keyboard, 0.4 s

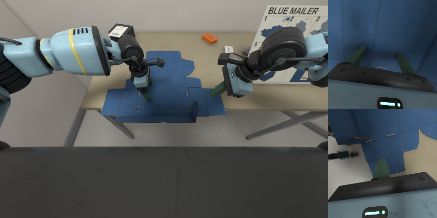R 199 351 260, -31 94 12, 2 -12 99, 0. L -69 426 328, 18 98 -1, -1 0 -100, 90. Base. Head 0 62. Camera 443, 0 88 47, 100 0 0

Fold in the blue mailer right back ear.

R> d22 r9 w60 i5 q4 j11 L> r12 s43 x1
